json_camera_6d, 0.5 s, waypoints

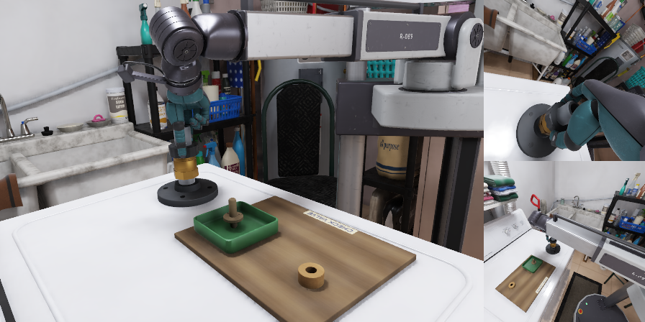R -116 -31 712, 3 95 30, -6 -30 95, 52, tips 14 13 122, 23 80 123, 6 80 123, -8 29 65, -17 31 57. Camera 287, -4 -95 -30
{"arm": {"position": [-0.116, -0.031, 0.712], "rotation": [-0.998, 0.047, -0.049, -0.061, -0.297, 0.953], "gripper": 0.052, "thumb": [0.014, 0.013, 0.122], "index": [0.023, 0.080, 0.123], "middle": [0.006, 0.080, 0.123], "ring": [-0.008, 0.029, 0.065], "little": [-0.017, 0.031, 0.057]}}

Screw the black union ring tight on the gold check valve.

{"arm": {"position": [-0.115, -0.031, 0.713], "rotation": [-0.995, 0.065, -0.076, -0.092, -0.292, 0.952], "gripper": 0.056, "thumb": [0.014, 0.010, 0.123], "index": [0.024, 0.082, 0.123], "middle": [0.006, 0.081, 0.123], "ring": [-0.007, 0.029, 0.064], "little": [-0.016, 0.031, 0.058]}}
